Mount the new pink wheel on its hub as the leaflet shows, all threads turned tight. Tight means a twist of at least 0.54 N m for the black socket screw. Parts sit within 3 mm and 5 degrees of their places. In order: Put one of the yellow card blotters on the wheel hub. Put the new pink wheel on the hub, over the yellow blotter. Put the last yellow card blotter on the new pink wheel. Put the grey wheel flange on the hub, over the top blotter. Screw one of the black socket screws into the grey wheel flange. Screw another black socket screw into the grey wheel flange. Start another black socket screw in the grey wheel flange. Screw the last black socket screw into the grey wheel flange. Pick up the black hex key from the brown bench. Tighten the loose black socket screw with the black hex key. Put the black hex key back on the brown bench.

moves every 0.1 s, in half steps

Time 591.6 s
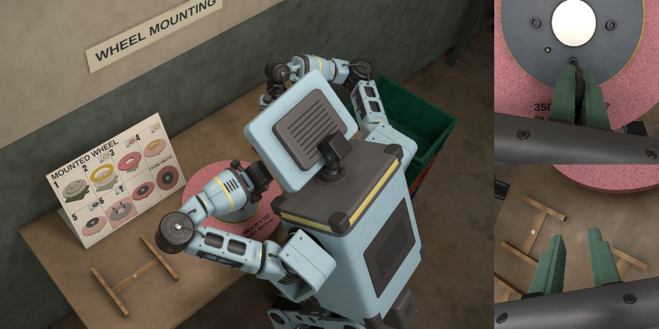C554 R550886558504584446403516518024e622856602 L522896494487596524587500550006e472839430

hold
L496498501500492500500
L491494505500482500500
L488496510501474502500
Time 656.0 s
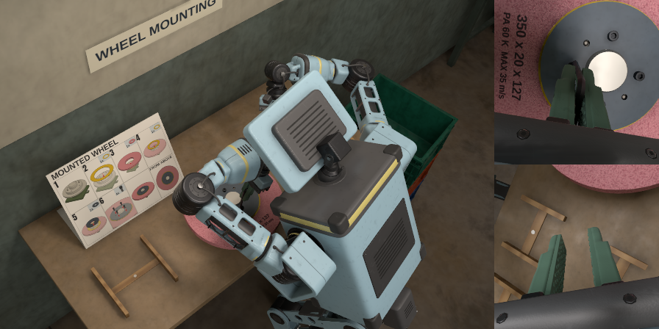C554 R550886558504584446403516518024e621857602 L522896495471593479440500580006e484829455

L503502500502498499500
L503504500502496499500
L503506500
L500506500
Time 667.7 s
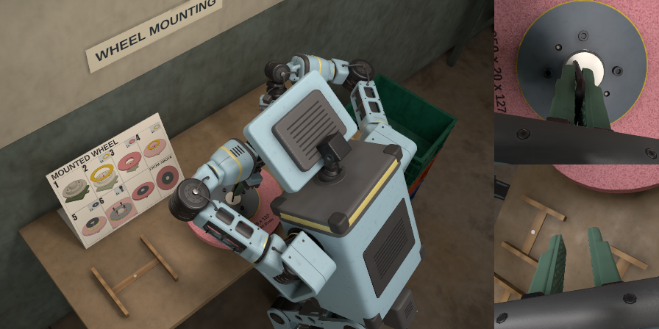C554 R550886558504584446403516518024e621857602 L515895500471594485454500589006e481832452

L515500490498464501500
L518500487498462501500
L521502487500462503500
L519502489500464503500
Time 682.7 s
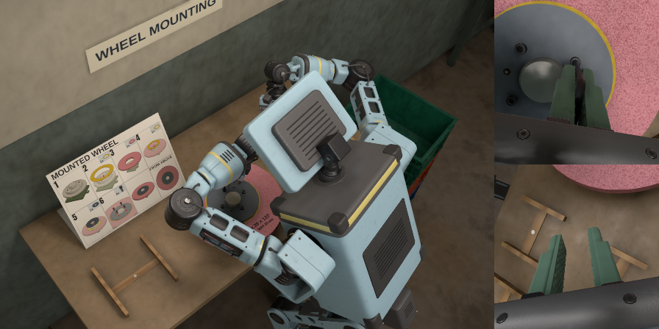C554 R550886558504584446403516518024e621857602 L507899512474596502504499600006e477841449

hold
hold
L500502500500510500500
L500502500500518500500
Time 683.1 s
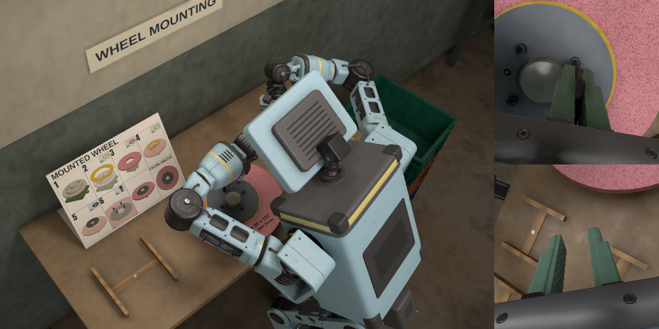C554 R550886558504584446403516518024e621857602 L507899512474597502507500600006e477841449

L500502500502520499500
L500502500502522499500
L500502500500524500500
L500502500500522500500
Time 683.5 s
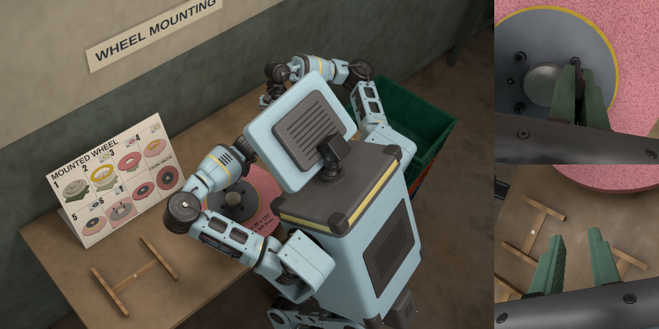C554 R550886558504584446403516518024e621857602 L507899512475597505521500598006e476842447

L501502502500518500500
L501502502500514500500
L501502502500512500500
L500502500502512499500
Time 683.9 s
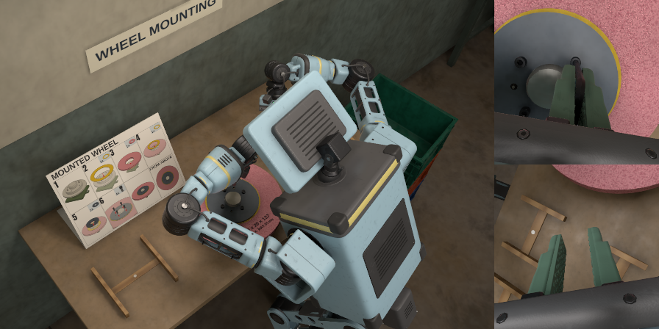C554 R550886558504584446403516518024e621857602 L507899512476597507529500596006e476842446

L500502500503512500500
L501502502501512502500
L500502503500512500500
L500500500500500500500
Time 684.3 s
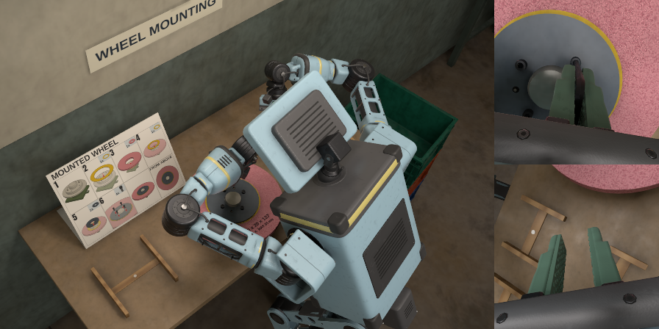C554 R550886558504584446403516518024e621857602 L507899512476597508534501594006e475842446

hold
hold
hold
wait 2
L500500500500496500500
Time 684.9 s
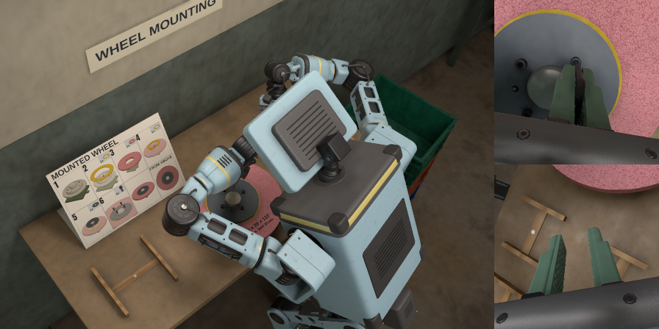C554 R550886558504584446403516518024e621857602 L507899512476597508531500595006e475842446

L500500500501486502500
L500496500501488502500
L500492500500494500500
L500488500
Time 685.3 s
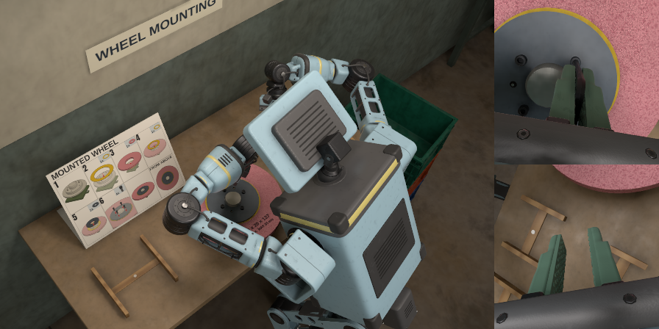C554 R550886558504584446403516518024e621857602 L507899512475597506525500597006e476842447

L500488500
L500492500500498500500
hold
hold
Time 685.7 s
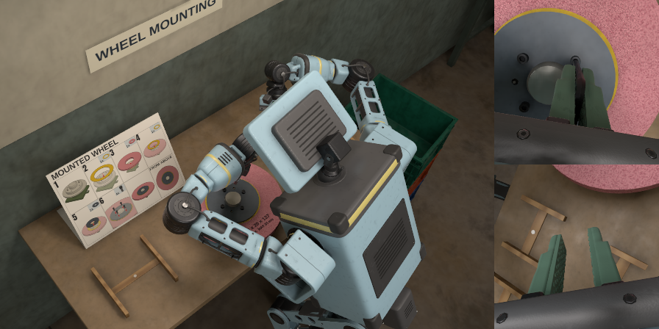C554 R550886558504584446403516518024e621857602 L507897512475597506524500597006e476841447

R495502491502510499500 L496474498
R489506481504520499500 L487454491502496499500
R485508471509528498500 L463462466506490498500
R481510466509534498500 L440486443510484496500
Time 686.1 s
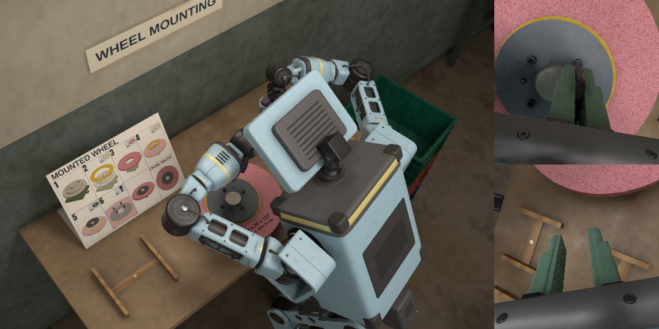C554 R548887555499585448405516528024e621857602 L505891511476597507522499598006e475839441

R479510463509536498500 L427496434512480495500e477514393
R479512463510536496500 L426500432510478494500e485512391
R481510466510536496500 L428500432512478495500
R481510466507536496500 L427498434512478495500
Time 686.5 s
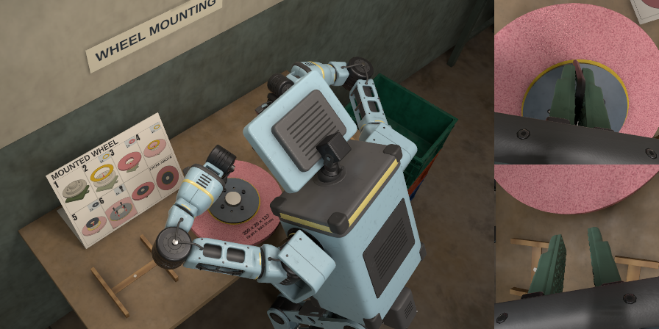C554 R543890547487590458418514556024e619854602 L488890494478597512504489599006e471842417

R481510466507536496500 L426498432512480495500
R481510466507536496500 L425500435510480496500
R483512465509536495500e468476493 L428500435510480496500
R484512466508536493500e461476489 L432498440510480496500
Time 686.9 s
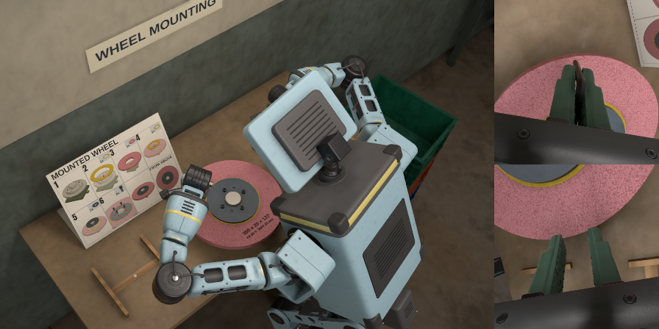C554 R539892539479592468437513577024e613851600 L472890480479596517489480597006e473848395

R484510466508536493500e461476489 L447498451509484498500
R483510468506538495500 L463500466506490498500
R484510466505536493500 L481500484
R484510466505536490500 L495500497500498500500
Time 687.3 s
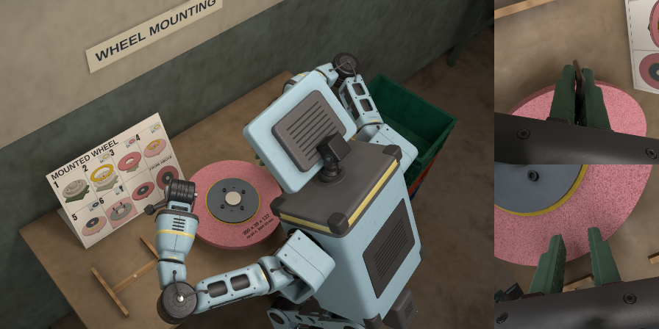C554 R536894532476595479461511591024e604846597 L463889472480596520480476595006e477851386

R484510466505536490500
R484510466506536492500
R486510465503536492500
R486510465503538492500
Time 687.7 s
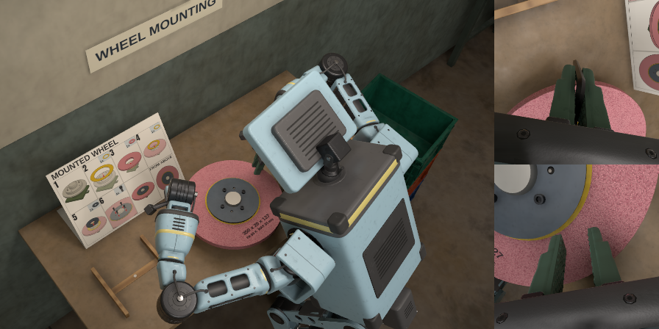C554 R532896524478597488488509599024e592842591 L463890472479596520480476595006e476851386

R486512465503538492500e447478464
R486512465502536490500e450476461
R487510464502536490500e451482458
R487510464502536490500
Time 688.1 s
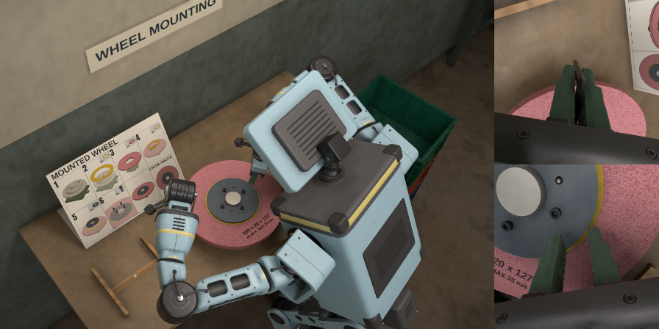C554 R529899517483598496516507598024e581837583 L463890472479596520480476595006e476851386

R487510464501536492500
R487510464499536490500
R487510464499536490500
R487510464499536490500
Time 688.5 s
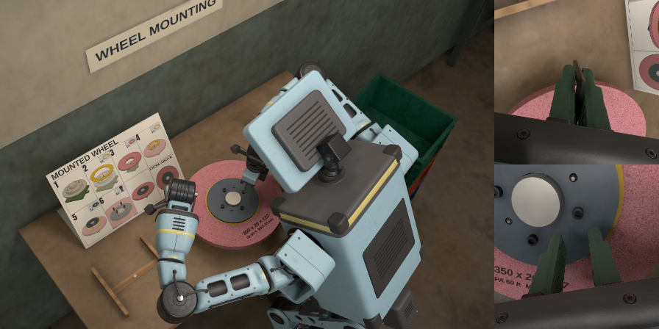C554 R526901509489599500542505590024e571836574 L463889472479596520480476595006e476851386

R487510464498536491500
R486510462498536491500
R486510462498534491500
R487510464498532491500
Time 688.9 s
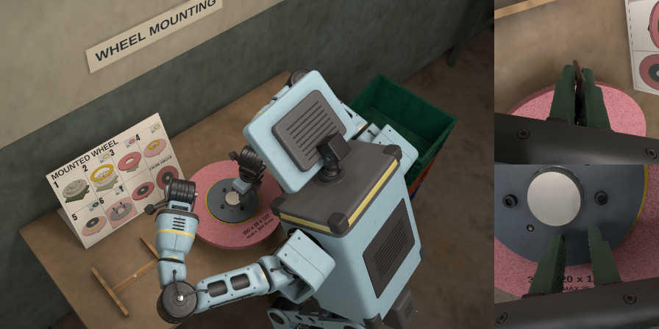C554 R523903501496600501565502576024e564837565 L463889472479596520480476595006e476851386

R491508471499526493500
R494506481499520496500
R498502491
hold
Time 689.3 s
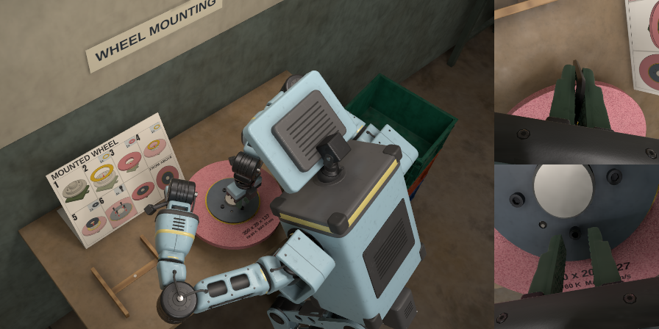C554 R522905496500600500576500565024e561838561 L463890472479596520480476595006e476851386

R500500500500500500500
hold
R500502500 Le502490499
R500510500
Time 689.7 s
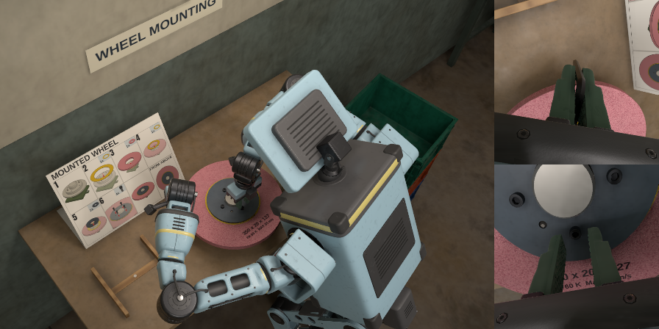C554 R522905496500600500576500565024e561837561 L463889472479596520480476595006e477850386

R500520497
R502526496
R500522497
R502514499
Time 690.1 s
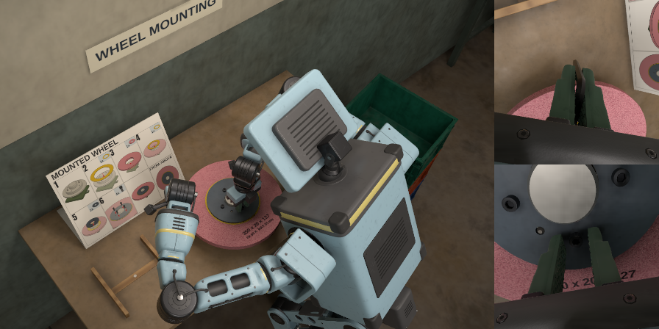C554 R522910496500600500576500565024e560840560 L463890472479596520480476595006e477850386

hold
hold
hold
R493502495500500500491
R492504491
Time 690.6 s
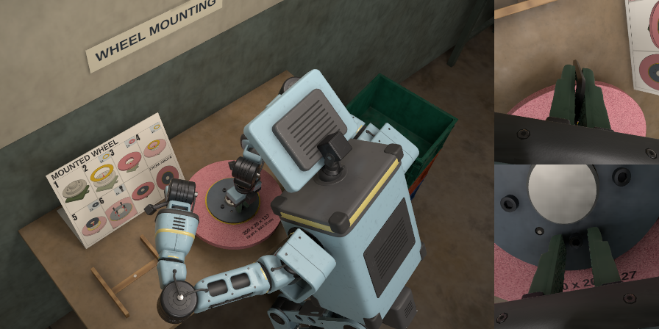C554 R521910495500600500576500565017e560840560 L463889472479596520480476595006e477850386

R501504480
R511502472
R520502483
R520500504
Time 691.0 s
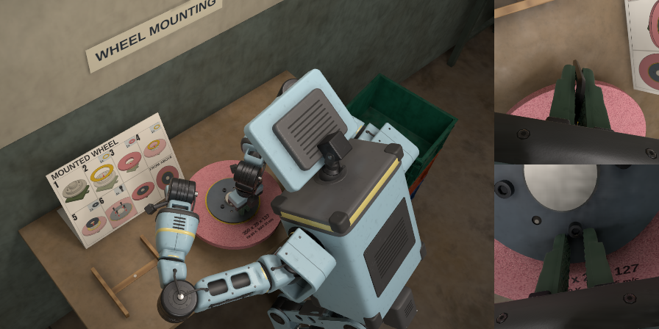C554 R524911492500600501576499565015e559840558 L463890472479596520480476595006e477850386

R499500530
R476500539
R461500531
R471500506
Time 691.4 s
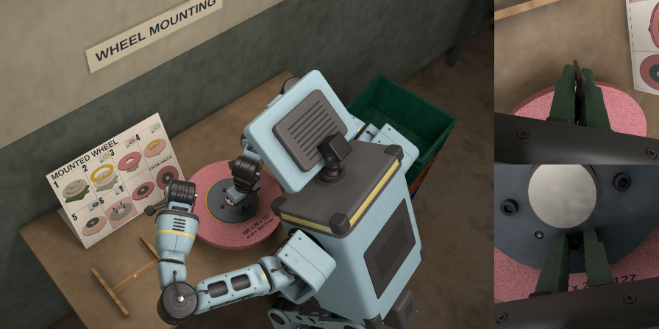C554 R521911497500600499576500565015e560841561 L463889472479596520480476595006e477850385

R501500473
R521500460
R529500472
R523498502
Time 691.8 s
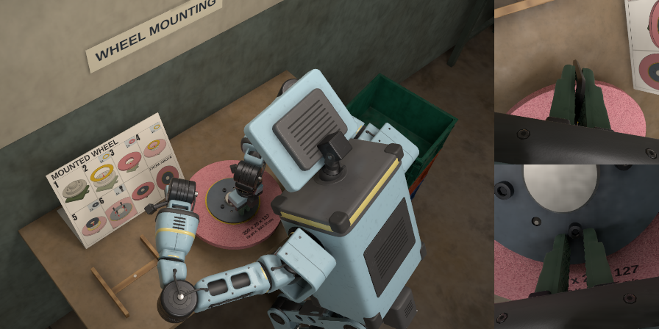C554 R524911493500600501576499565015e559840559 L463889472479596520480476595006e477850386

R499500530
R476500539
R464500531
R474502504
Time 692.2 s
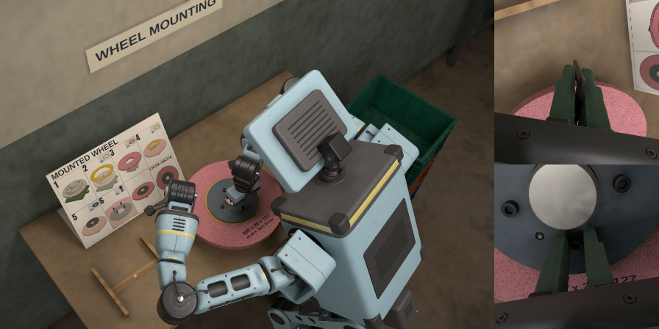C554 R521911497500600499576500565015e560841562 L463890472479596520480476595006e477850385

R499500472
R520500459
R530500471e500486494
R526500499
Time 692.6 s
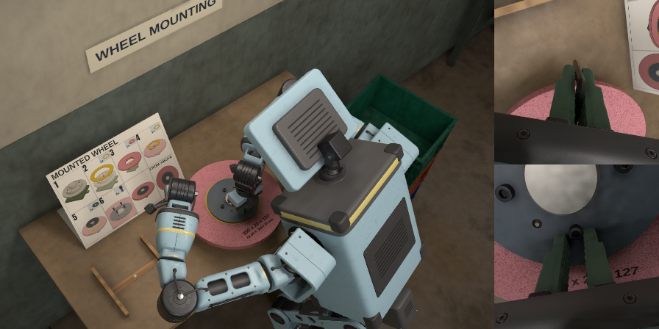C554 R524911493500600501576499565015e559840558 L463890472479596520480476595006e477850386

R501500528
R476500539
R461500531
R455500518
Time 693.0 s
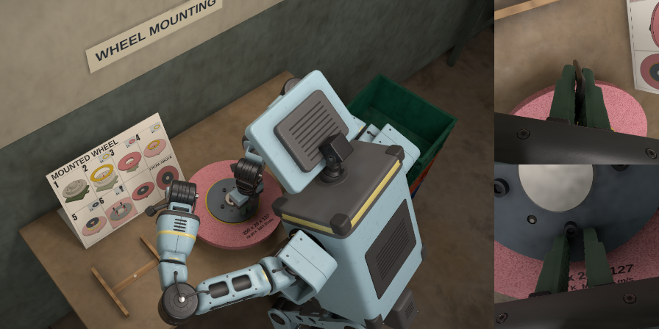C554 R523911494501600498575500566015e560841561 L464889471479596520480476595006e477850385

R482502492
R517500464
R530498471
R527498495
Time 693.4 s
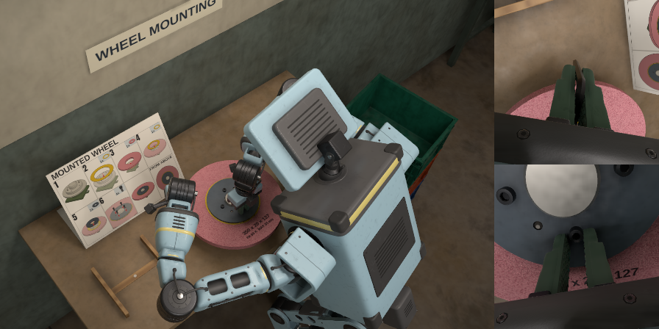C554 R524911493500600501576499565015e559840559 L463890472479596520480476595006e477850386

R502500527
R477502541
R466502532
R461502523
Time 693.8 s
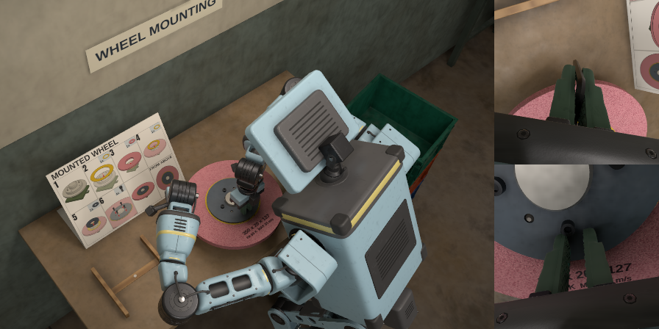C554 R525910493502600497575500567014e560841561 L464889471479596520480476595006e477850385

R469502519
R483502514
hold
R506498495
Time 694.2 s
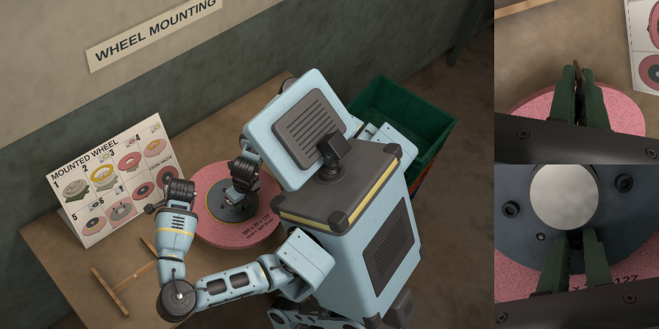C554 R521911496501600499576500565015e560841561 L463890473479596519480476595006e476850386

hold
hold
hold
hold
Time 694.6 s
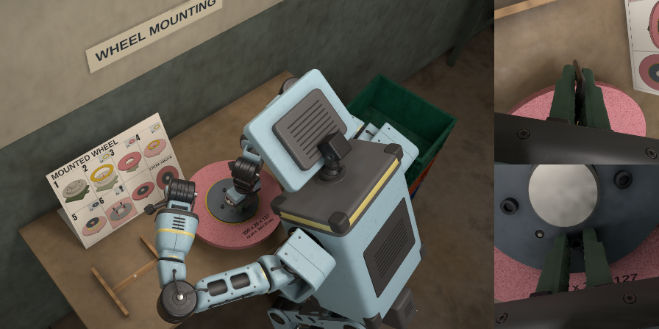C554 R521911496500600500576500565015e560840560 L463890472479596520480476595006e477850386

R502510499
R500516500
R500506503
R500498503
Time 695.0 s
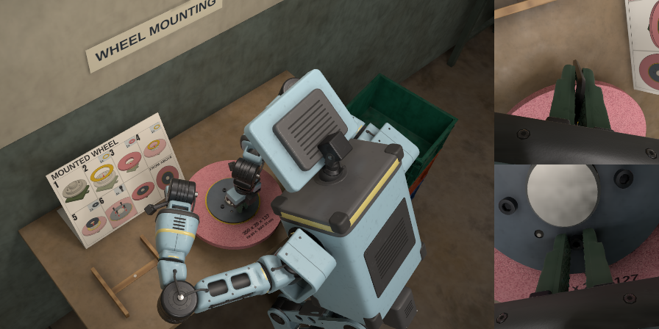C554 R522911496500600500576500565014e560841560 L463889472479596520480476595006e477850386

R500496500
hold
hold
hold
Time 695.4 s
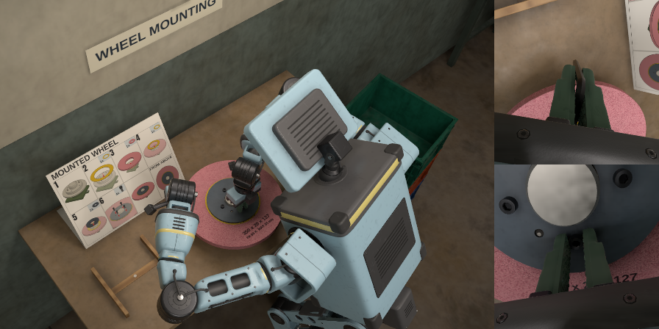C554 R522911496500600500576500565015e560840560 L463889472479596520480476595006e477850386

hold
R500468500500500500509
R501442504500496500500
R506448519501482504500
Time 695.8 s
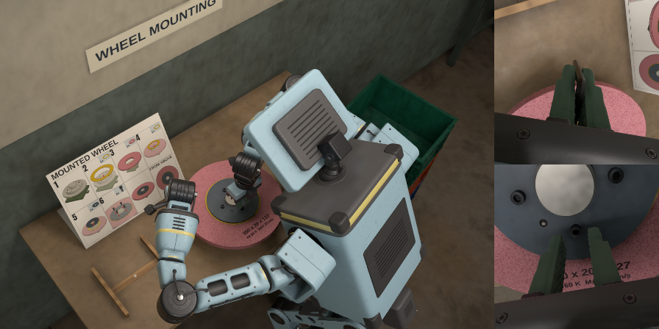C554 R522903496499600500574500567024e561837561 L463889472479596520480476595006e477850386

R512472532501470507500
R513484539501464510500
R513490539502462511500
R514490538504462510500
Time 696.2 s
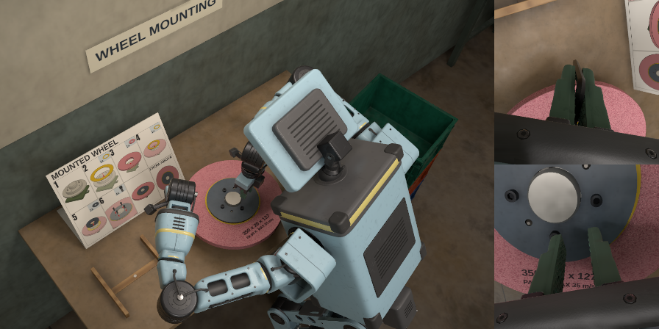C554 R525900504492600500553504585024e567836569 L463890472479596520480476595006e477850386

R514490538502462509500
R514490538501462510500e538496538
R514492538501464510500
R514490538501464510500
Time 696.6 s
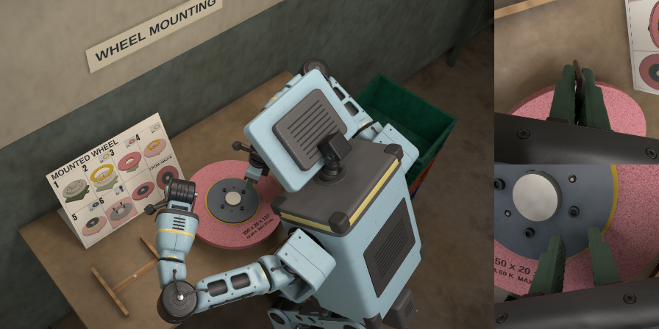C554 R528898513485599498527506596024e575835577 L463890472479596520480476595006e477850386

R514490538499462508500
R514490538498462510500
R514490538498464510500 L503500500500498500500
R514490538497464508500 L517500507497490500500
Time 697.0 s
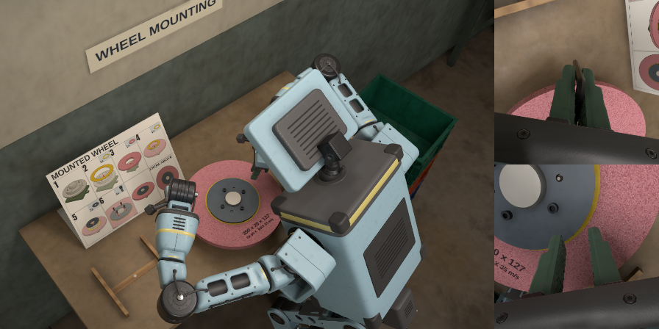C554 R531895521479597492499508600024e586838587 L464890472479596519478476595006e477850386

R514490535497462508500 L536500514494482502500
R516490537495462510500 L554500522491474502500
R516490537495462510500 L566500528490470504500
R516490537494462508500 L569500528489466502500
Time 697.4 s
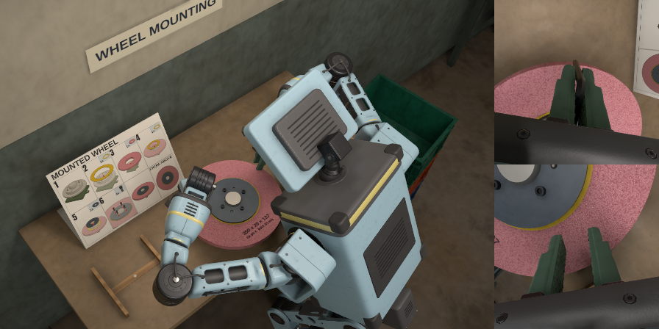C554 R535893529477596482470511595024e598843594 L476890477474596508460482590006e473847396

R516490537494464508500e552516521 L569500528489466502500
R517490535494464508500 L569498528490466501500
R517490535494462508500 L572498528490466501500e498470592
R517490535492462507500 L573500527490464501500e509454593
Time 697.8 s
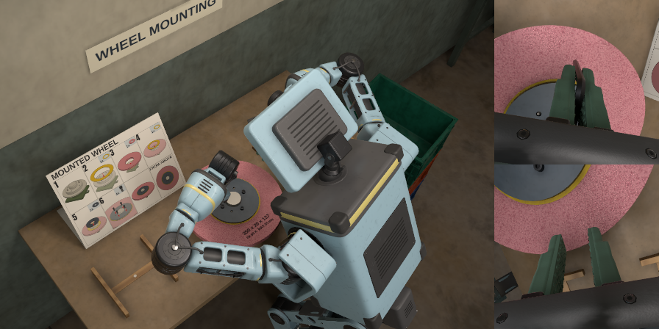C554 R538891536478593471444513582024e609847599 L491889483473596494439488578006e471841416

R517490535492462507500 L572500528489464499500e516450592
R517490535492462507500 L572500528489466499500e522454590
R519492534493462504500 L572500528490466498500e529452583
R520490536493464504500 L572500528490466498500e531462579
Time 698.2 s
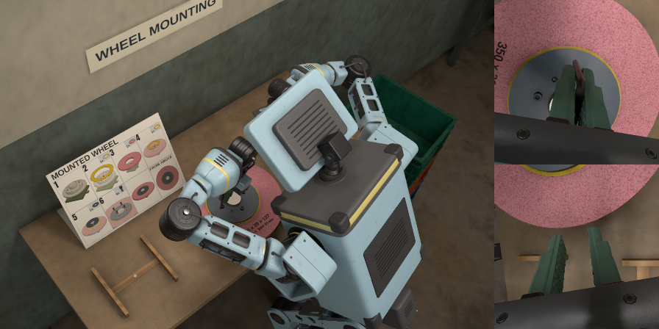C554 R542889544485590460423514562024e617852601 L507889489477595479420494560006e476830435

R520488536491464505500 L572498528490466498500e530478577
R520490536490462504500 L572504528490466498500e528494576
R520490536491462502500 L563512525492470497500e526500564
R517490535491462502500 L540526516495482497500
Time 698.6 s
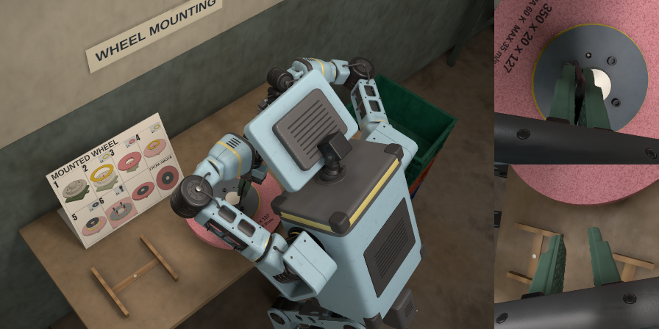C554 R547886552495587451409516537024e621855602 L521891495485594468409499541006e482827451

R517490532491464502500 L515534505499492498500
R515494527493472504500 L502526499
R511494519494480502500 L499510498
R506496510
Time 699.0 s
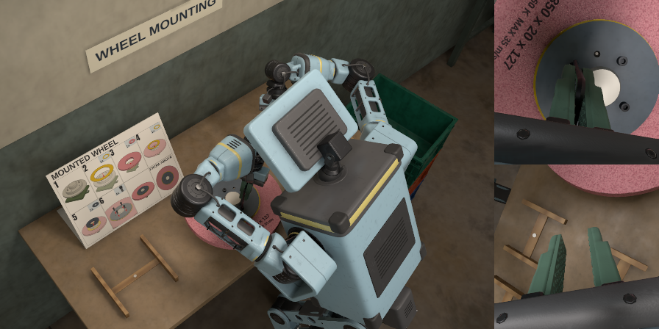C554 R550884557503584446403516518024e621856602 L522895495486594468408500539006e483830454

hold
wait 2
L500504503
L500508503
L500508503
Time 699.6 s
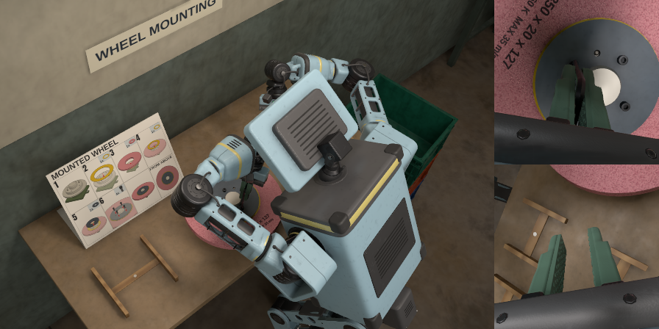C554 R550884557503584446403516518024e621856602 L522896496486594468408500539006e483830454

L500508503
L500506500
L500506500
L500506500
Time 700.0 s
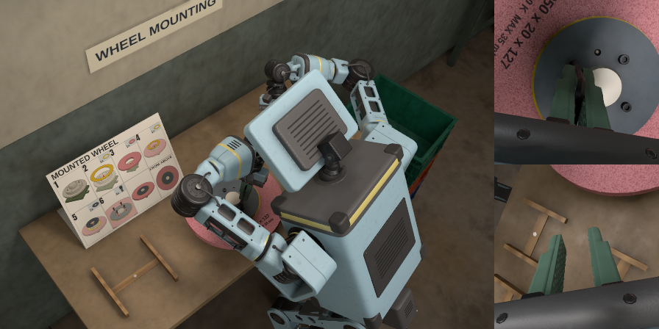C554 R550884557503584446403516519024e621856602 L522898496486594468408500539006e482831455

L500506500
L500504500
L500500500
hold
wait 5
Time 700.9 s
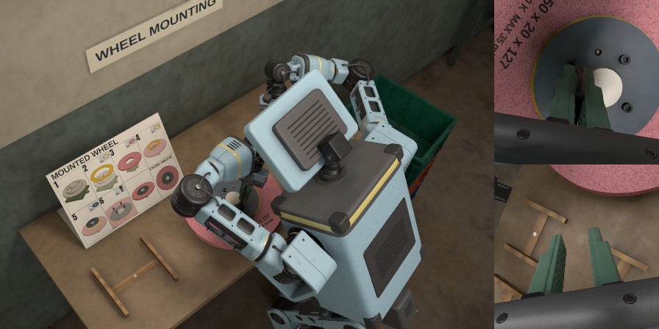C554 R550884557503584446403516519024e621856602 L522898496486594468408500539006e482832455

L503502503
L505502503501502502500
L504504505
L504504505
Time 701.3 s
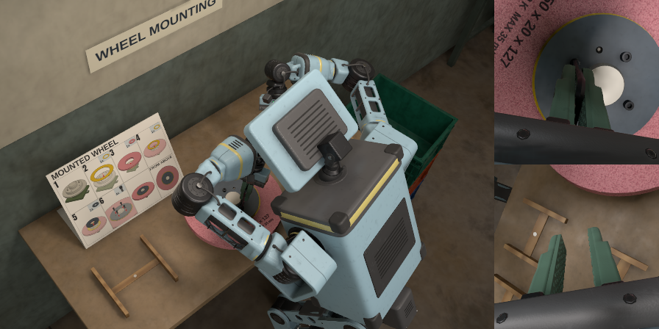C554 R550884557503584446403516519024e621856602 L523898497485594468408499540006e483831456

L501504504
L501504504
L501502504
L502500506502500499500
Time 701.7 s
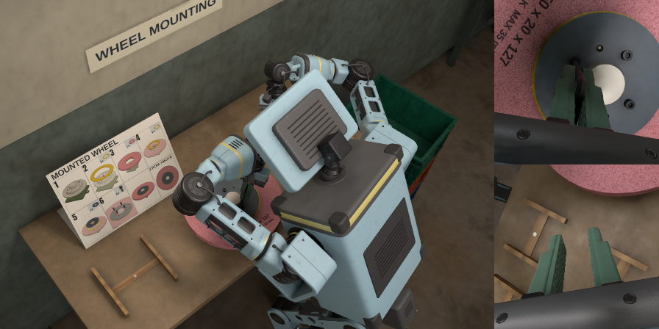C554 R550884557503584446403516519024e621856602 L523899497485593468408499540006e483832457

L501500502507500496500
L500502500513500494500
L499502498515500493500
L500502497513500494500
